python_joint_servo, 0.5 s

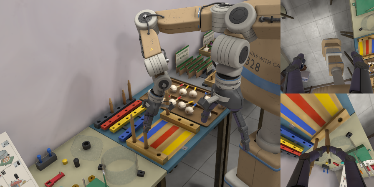R joints 88 49 -118 117 -64 -35 96, 369 -355 142, 31 -15 -94, 51 86 3, 4, tips 0 -9 145, 0 12 146. L joints 133 -1 -117 80 -72 47 -103, 400 92 429, 0 0 -100, 0 -100 0, 126, tips 0 75 146, 0 -74 147. Torso joints 633. Base. Camera 917 537 994, -43 -72 -54, -82 56 -8
right.servo_j([1.531, 0.863, -2.055, 2.048, -1.119, -0.610, 1.676])
right.gripper.move(0.004)
right.move_thumb(0.000, -0.009, 0.145)
right.move_index(0.000, 0.012, 0.146)
left.servo_j([2.322, -0.009, -2.036, 1.395, -1.260, 0.814, -1.789])
left.gripper.move(0.126)
left.move_thumb(0.000, 0.075, 0.146)
left.move_index(0.000, -0.074, 0.147)
torso.move(0.633)
base.move(0.000, 0.000, 0.000)

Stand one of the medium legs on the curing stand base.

right.servo_j([1.693, 1.037, -2.042, 2.209, -1.232, -0.533, 1.641])
right.gripper.move(0.022)
right.move_thumb(0.000, -0.020, 0.145)
right.move_index(0.000, 0.019, 0.146)
left.servo_j([2.323, -0.005, -2.029, 1.405, -1.261, 0.810, -1.782])
